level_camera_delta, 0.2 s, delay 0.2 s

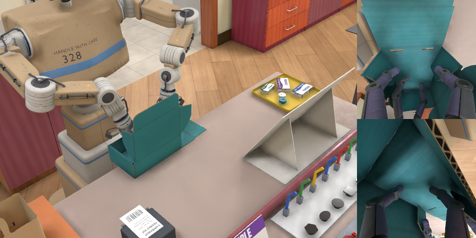R -186 1027 1181, 35 94 0, 2 0 100, 55, tips 0 -36 146, 0 36 147. L -112 999 1245, -18 93 -31, 71 -9 -70, 76, tips 0 47 146, 0 -46 147. Base. Camera 1846, -3 60 80, 100 5 0

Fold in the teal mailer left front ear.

R499513500500500501498t500502501i500500501 L490489490499499499504t500502501i500498500
